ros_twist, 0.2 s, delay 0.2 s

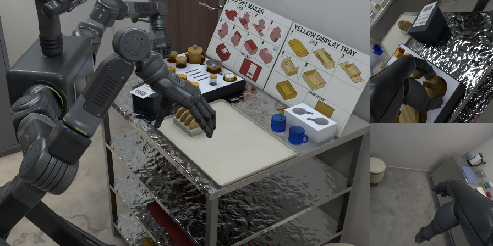R 428 -356 415, 0 0 -100, 100 0 0, 96, tips 15 -12 123, 21 106 124, 4 106 125, -13 107 122, -28 104 102. L 185 693 58, 1 0 -100, -28 96 -1, 48, tips 16 -14 124, 24 -77 125, 6 -77 126, -10 -43 56, -22 -42 51. Base. Camera 550 -1325 1036, -10 84 -53, 99 12 0

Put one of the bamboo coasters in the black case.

right_twist: {linear: {x: 0.000, y: 0.000, z: 0.000}, angular: {x: 0.00, y: 0.00, z: 0.00}}
right_gripper: {position: 0.096}
right_thumb: {thumb_x: 0.000, thumb_y: 0.000, thumb_z: 0.000}
right_index: {index_x: 0.000, index_y: 0.000, index_z: 0.000}
right_middle: {middle_x: 0.000, middle_y: 0.000, middle_z: 0.000}
right_ring: {ring_x: 0.000, ring_y: 0.000, ring_z: 0.000}
right_little: {little_x: 0.000, little_y: 0.000, little_z: 0.000}
left_twist: {linear: {x: 0.000, y: -0.001, z: 0.042}, angular: {x: 0.00, y: 0.00, z: 0.00}}
left_gripper: {position: 0.060}
left_thumb: {thumb_x: 0.000, thumb_y: 0.008, thumb_z: 0.000}
left_index: {index_x: 0.000, index_y: -0.011, index_z: 0.000}
left_middle: {middle_x: 0.000, middle_y: -0.011, middle_z: 0.000}
left_ring: {ring_x: 0.001, ring_y: 0.004, ring_z: 0.021}
left_little: {little_x: -0.002, little_y: 0.005, little_z: 0.013}
cmd_vel: {linear: {x: 0.000, y: 0.000}, angular: {z: 0.00}}
